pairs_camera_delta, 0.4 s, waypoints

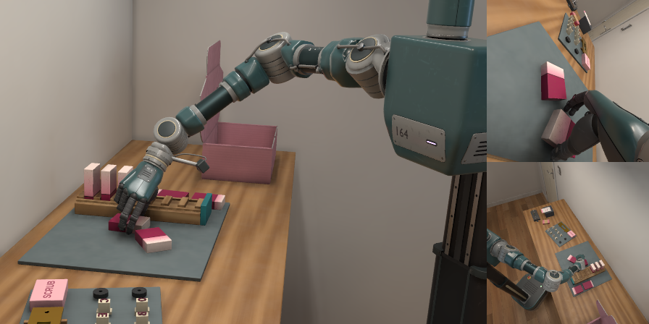R -257 139 1505, -39 86 33, -23 26 -94, 69, tips 15 -5 125, 24 79 126, 6 79 125, -10 40 66, -21 40 59. Base. Camera 592, 5 -96 -28

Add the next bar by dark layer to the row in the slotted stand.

position x=+0 y=+0 z=+0 grip=-10 thumb thumb_x=+0 thumb_y=+12 thumb_z=+1 index index_x=-1 index_y=-5 index_z=-1 middle middle_x=+0 middle_y=-6 middle_z=-2 ring ring_x=+0 ring_y=+0 ring_z=-2 little little_x=+0 little_y=+0 little_z=-2 | base forward=+0 left=+0 turn_left=+0.0
